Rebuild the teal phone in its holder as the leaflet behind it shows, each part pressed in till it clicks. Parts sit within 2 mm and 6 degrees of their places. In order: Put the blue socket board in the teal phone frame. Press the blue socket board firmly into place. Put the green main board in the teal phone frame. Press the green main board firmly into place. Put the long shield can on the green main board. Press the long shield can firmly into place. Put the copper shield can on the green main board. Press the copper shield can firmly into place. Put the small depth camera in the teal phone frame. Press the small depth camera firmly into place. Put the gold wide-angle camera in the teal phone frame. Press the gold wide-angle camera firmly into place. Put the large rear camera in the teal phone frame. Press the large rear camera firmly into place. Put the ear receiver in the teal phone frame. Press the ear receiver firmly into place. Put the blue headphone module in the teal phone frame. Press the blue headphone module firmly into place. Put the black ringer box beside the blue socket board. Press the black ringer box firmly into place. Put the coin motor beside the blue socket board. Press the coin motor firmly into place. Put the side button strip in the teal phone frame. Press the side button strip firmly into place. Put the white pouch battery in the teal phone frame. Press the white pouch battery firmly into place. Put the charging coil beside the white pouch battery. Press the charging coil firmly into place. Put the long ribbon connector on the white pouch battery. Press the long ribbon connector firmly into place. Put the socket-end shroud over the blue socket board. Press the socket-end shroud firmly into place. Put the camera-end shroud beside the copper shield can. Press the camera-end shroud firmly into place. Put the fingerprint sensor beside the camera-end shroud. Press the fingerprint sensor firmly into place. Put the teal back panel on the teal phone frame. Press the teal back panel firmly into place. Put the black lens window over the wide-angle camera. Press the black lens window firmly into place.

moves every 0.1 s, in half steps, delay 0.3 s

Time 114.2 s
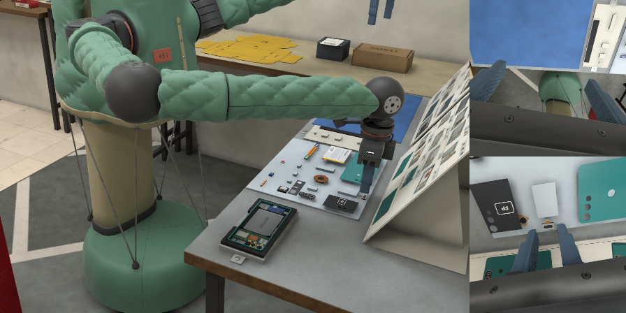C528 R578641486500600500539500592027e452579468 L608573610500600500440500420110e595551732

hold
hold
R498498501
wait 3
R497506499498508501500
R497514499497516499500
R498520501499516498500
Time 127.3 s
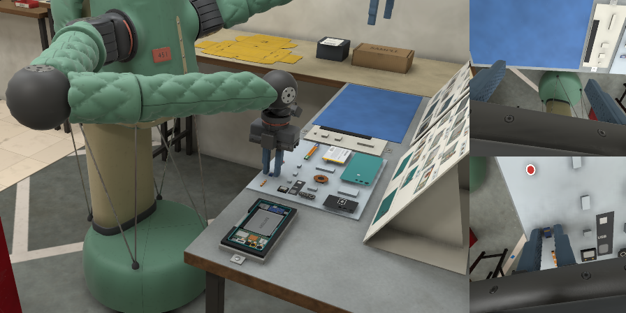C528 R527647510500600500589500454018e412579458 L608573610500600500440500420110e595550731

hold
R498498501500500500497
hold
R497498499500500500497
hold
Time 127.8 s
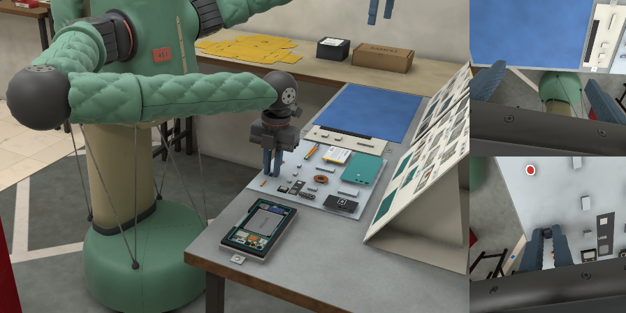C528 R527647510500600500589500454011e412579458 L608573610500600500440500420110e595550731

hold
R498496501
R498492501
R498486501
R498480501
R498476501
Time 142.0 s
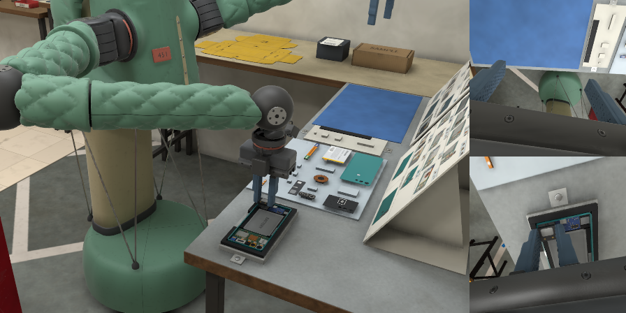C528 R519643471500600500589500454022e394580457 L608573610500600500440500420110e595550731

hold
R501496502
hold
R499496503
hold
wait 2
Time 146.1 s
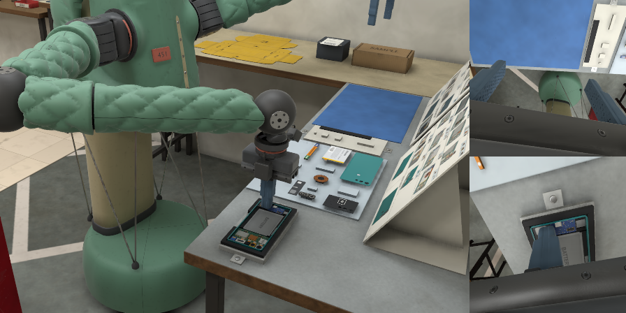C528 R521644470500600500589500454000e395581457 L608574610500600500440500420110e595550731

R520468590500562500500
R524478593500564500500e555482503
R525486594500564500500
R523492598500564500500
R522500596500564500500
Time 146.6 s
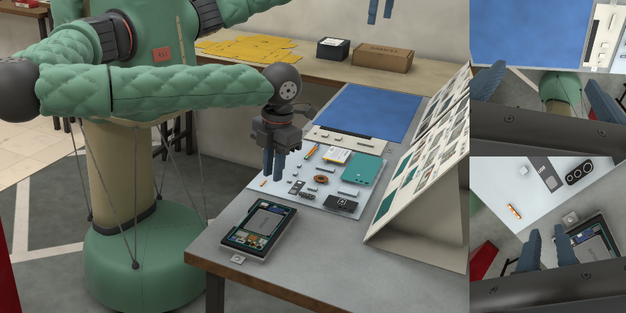C528 R525635488500600500562500421020e401576458 L608573610500600500440500420110e595550732

R522506596502564499500e567496507
R520512590502560499500e569494511
R519516579500552500500
R514520564500542500500
R509522548500530500500
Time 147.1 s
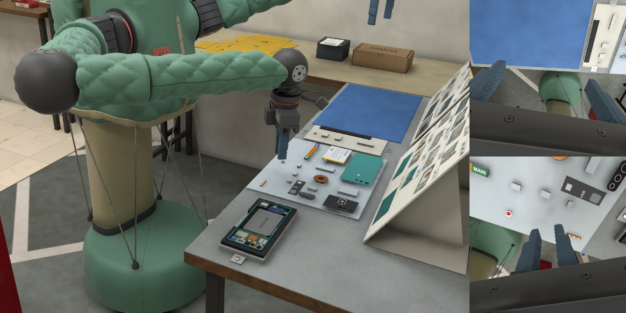C528 R532635513500600500507500400020e416572459 L608573610500600500440500420110e595550732

R505524532502516499500
R500514516
R499504505
R497496499499500498500
R497498499
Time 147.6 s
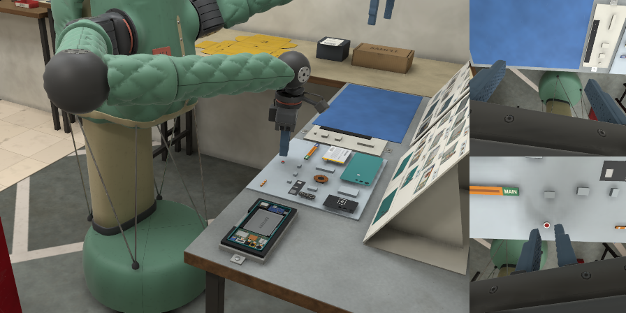C528 R535641527500600500479500402020e428572461 L608573610500600500440500420110e595550731

hold
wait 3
R496498498
hold
hold
hold
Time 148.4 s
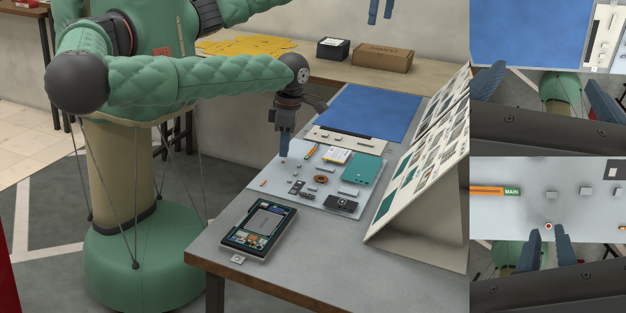C528 R535641527500600500479500402020e428573461 L608573610500600500440500420110e595550732

R497508499
R497520499
R497524499
R498518501
R498514501
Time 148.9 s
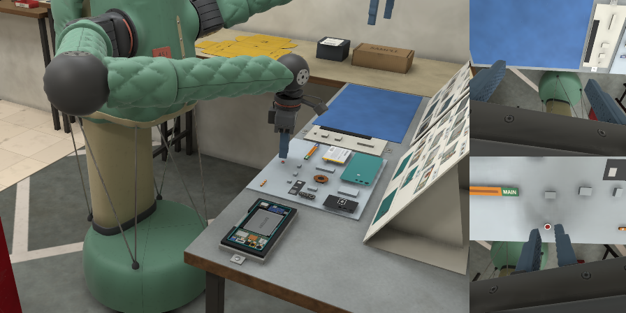C528 R535643526500600500479500402020e428573461 L608573610500600500440500420110e595550732

R497510499
hold
hold
R498498501500500500497
R498498501500500500496
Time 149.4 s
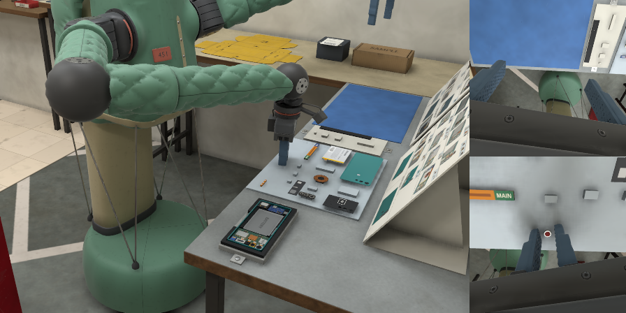C528 R535648526500600500479500402020e428576461 L608573610500600500440500420110e595550732

hold
R497496499500500500497
hold
R497498499500500500497
hold
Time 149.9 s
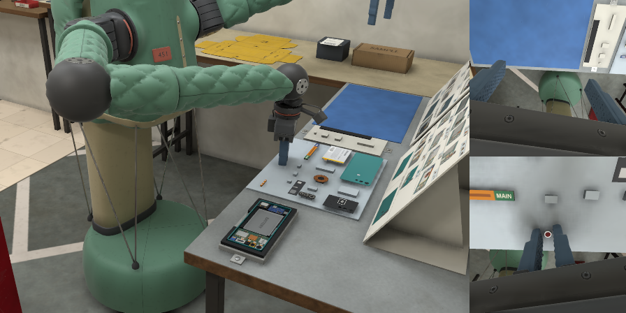C528 R535648527500600500479500402013e429576461 L608573610500600500440500420110e595550732

R497498499500500500497
hold
hold
hold
R497492499
R497486499e505496501
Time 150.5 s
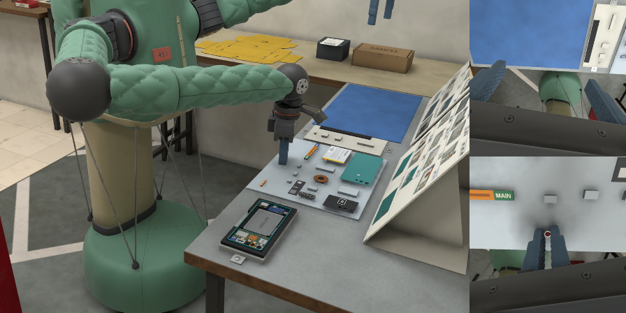C528 R535648526500600500479500402009e429576461 L608573610500600500440500420110e595550732

R498480501e505492501
R498476501e503490501
R498476501
R497478499
R497486499
hold
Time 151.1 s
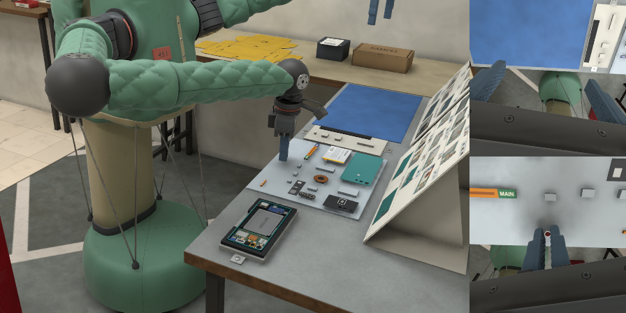C528 R535644527500600500479500402009e428574461 L608573610500600500440500420110e595550732

hold
R496484486500502500500
R496472465500504500500
R493466432500508500500
R491470406500512500500
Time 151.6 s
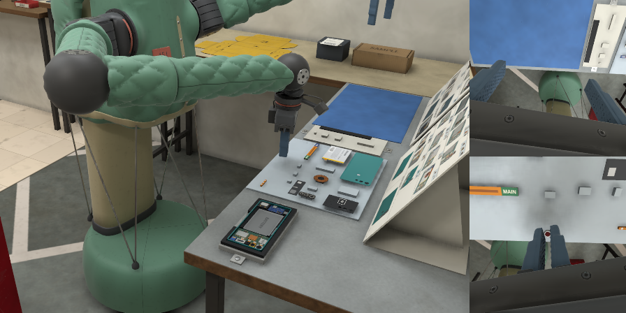C528 R535642526500600500479500402009e428573461 L608573610500600500440500420110e595550732

R489476383500514500500e451502492
R492484375500516500500e454504492
R490492369499516498500e458506495
R490500372499516498500
R492506380500514500500
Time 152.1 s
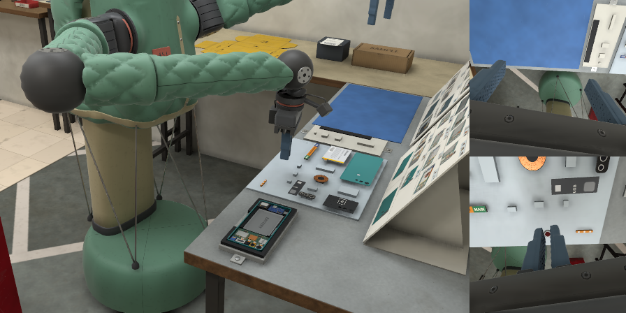C528 R534635507500600500471500404009e417572459 L608573610500600500440500420110e595550732

R491514394498514501500
R494518418497510499500
R495520440499508498500
R496522465
R496522481498502501500
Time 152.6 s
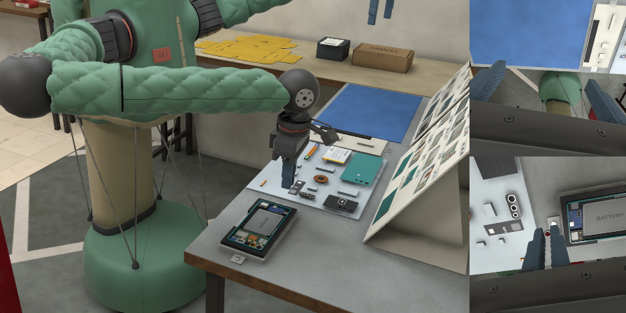C528 R532636475500600501458500409009e407574458 L608573610500600500440500420110e595550732

R498518492
R499514498e516506500
Re512502500
R499500503
hold
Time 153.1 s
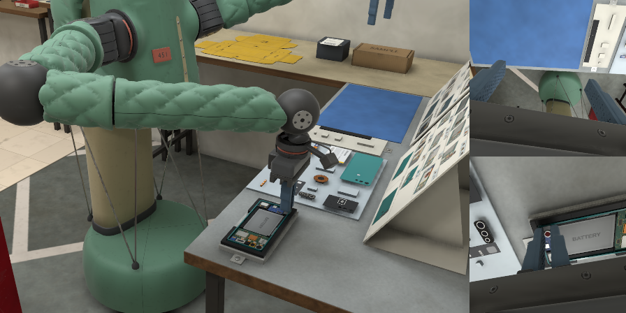C528 R531642465500600500454500411009e405577458 L608573610500600500440500420110e595550732

hold
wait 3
R499496503
hold
hold
hold
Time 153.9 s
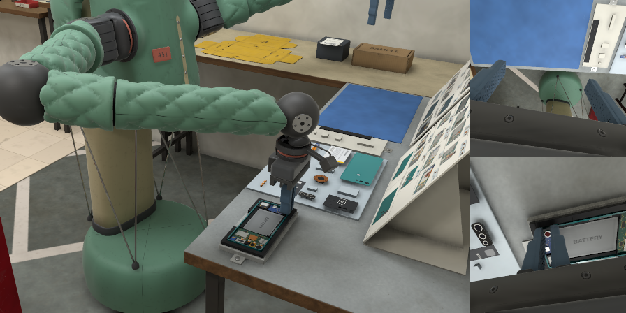C528 R531644465500600500454500411009e405577458 L608573610500600500440500420110e595550732

hold
R498498501
hold
R498500501
hold
R498498501500500500504
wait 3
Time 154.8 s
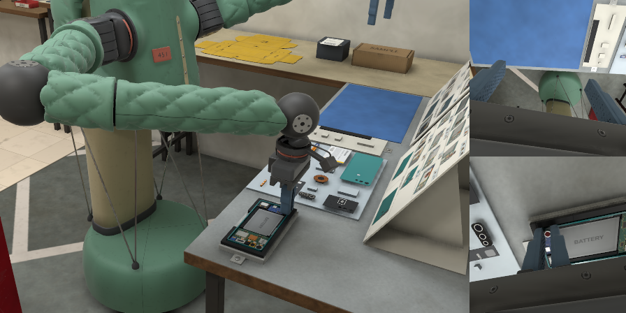C528 R531644465500600500455500411009e405577458 L608573610500600500440500420110e595550732

hold
R498494501
R498490501
hold
hold
hold
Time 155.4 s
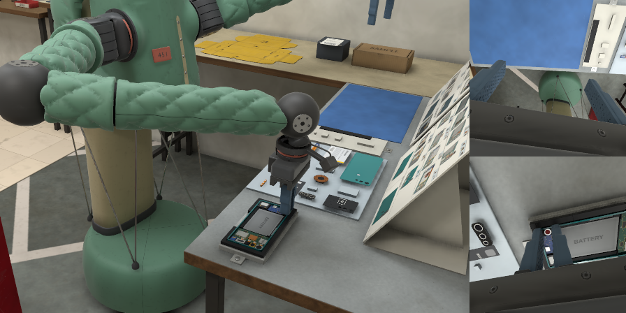C528 R531644465500600500455500411013e405577458 L608573610500600500440500420110e595550732

R487500494
R479502487
R482506490
R491506496
R498504501
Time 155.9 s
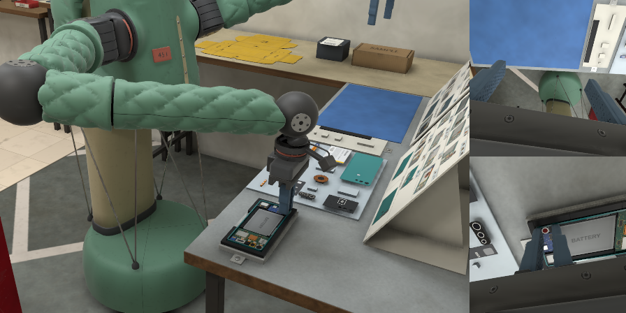C528 R530643464499600500454500411013e404577458 L608573610500600500440500420110e595550732

hold
hold
hold
R498506501
R498512501
R498518501
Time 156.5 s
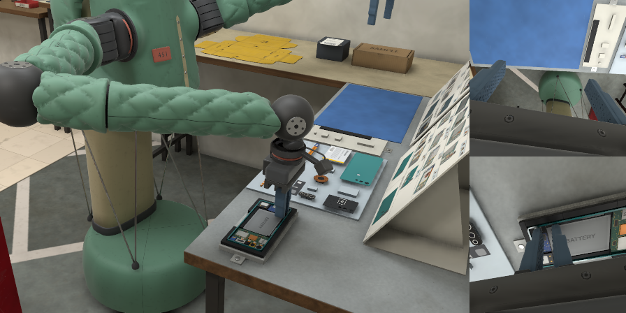C528 R528644463500600500454500411013e402578457 L608573610500600500440500420110e595550732

R498520501500500500500
R498522501
hold
hold
R498504501
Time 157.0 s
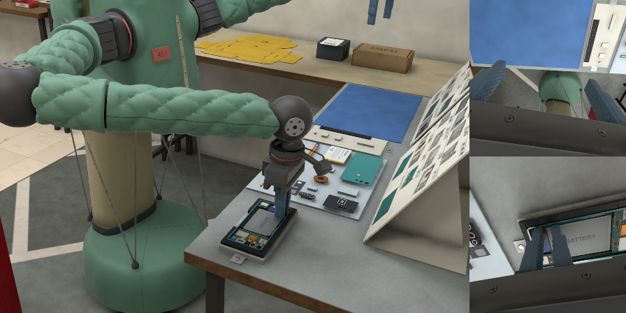C528 R528645463501600500454500411013e402578457 L608573610500600500440500420110e595550731

R498486504501498502500
R494470517500478500500e505486501
R491456536497454499500
R486458552498436501500
R486468559500426500500
R486482559500422500500
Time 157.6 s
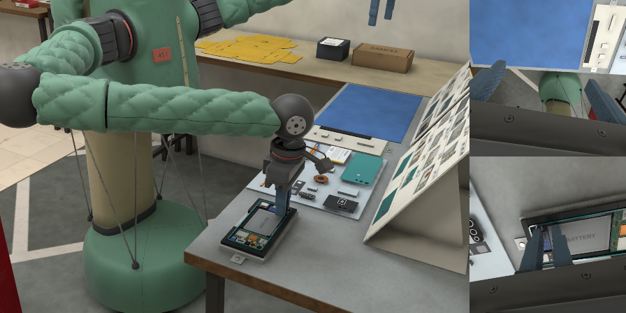C528 R528643464500600501460501408013e402577458 L608574609500600500440500420110e595550731

R487488561500420500500e512500500
R487494561501422502500e512496500
R487498561501424502500e512498500
R486504564500424500500
R487504561500426500500
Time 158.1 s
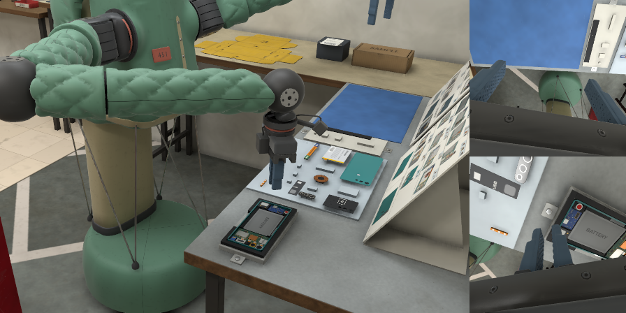C528 R525636479500600499526499403013e400575458 L608573610500600500440500420110e595550732

R488508551502438499500
R489514541503450501500
R492518530501466502500
R495518524500480500500
R496512514500490500500
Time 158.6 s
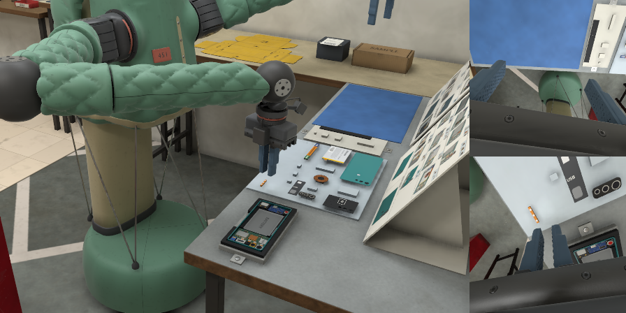C528 R522637494500600500580500439013e401576458 L608573610500600500440500420110e595550731

hold
hold
hold
R498508501e509500499
R498520501
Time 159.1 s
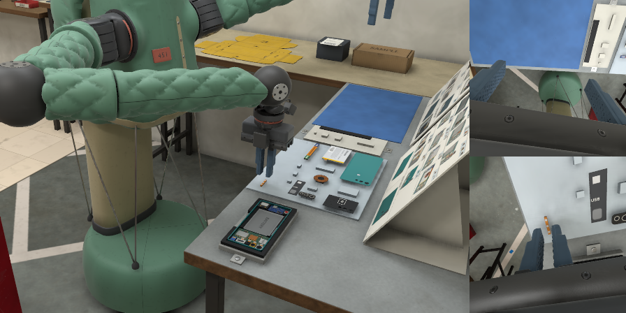C528 R521641499500600500589500455013e402578458 L608573610500600500440500420110e595550731

R498522501
R498518501
R498512501499502498500
R498508501
R497504499
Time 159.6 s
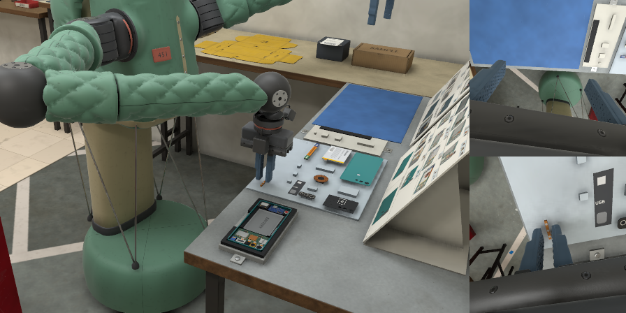C528 R521645499499600500589501455013e403578457 L608573610500600500440500420110e595550731

hold
hold
R498496501500500500497
R498496501500500500496
hold
hold
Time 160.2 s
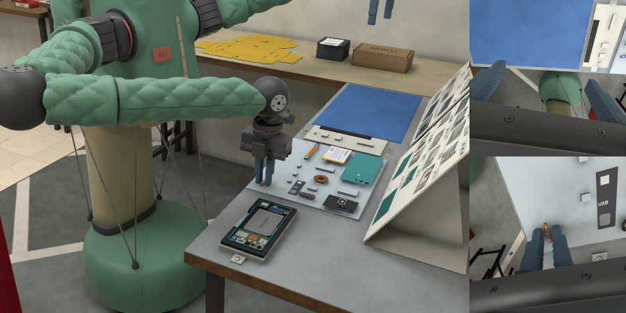C528 R521647499500600500589500454013e402580457 L608573610500600500440500420110e595550732

R498498501500500500497
hold
hold
R498494501
R498488501
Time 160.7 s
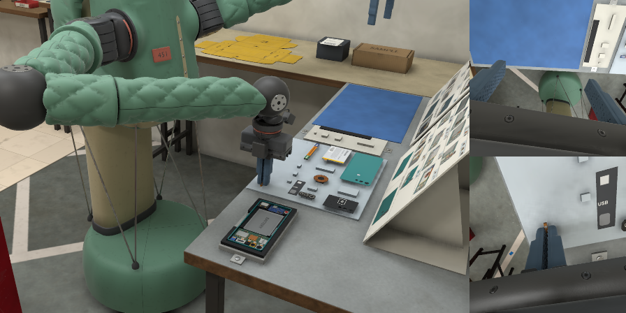C528 R521647499500600500589500454003e402580457 L608573610500600500440500420110e595550731

R498478501
R498474501
R500474500
R498478501
R498486501
hold
